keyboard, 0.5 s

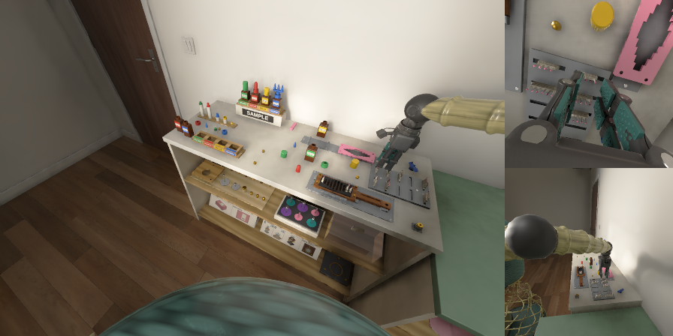R 532 526 556, 1 100 0, 49 -1 87, 30. Base. Head 10 45. Camera 593, 0 71 70, 100 0 0

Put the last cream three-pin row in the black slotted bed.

> a2 f22 z5
